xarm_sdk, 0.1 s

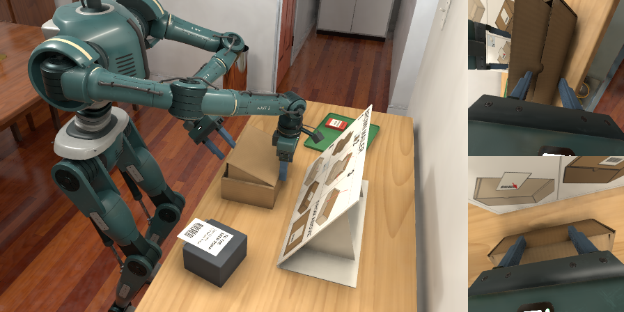R 591 -40 72, 1 0 -100, -7 -100 0, 85. L 401 -6 77, 75 -21 -63, -64 4 -77, 53. Base. Camera 664 -1048 831, -18 79 -59, 97 23 1
right.set_servo_cartesian([591.2, -40.0, 71.9, 179.9, -0.6, -4.0])
right.set_gripper_position(654)
left.set_servo_cartesian([400.8, -6.1, 77.2, -129.2, -6.0, -100.5])
left.set_gripper_position(413)
base.move(0.0, 0.0, 0.0)

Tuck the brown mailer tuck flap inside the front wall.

right.set_servo_cartesian([590.4, -39.6, 71.4, 179.8, -0.4, -3.8])
left.set_servo_cartesian([394.6, -6.1, 105.6, -129.9, -6.1, -100.6])
base.move(0.2, 0.1, 0.0)
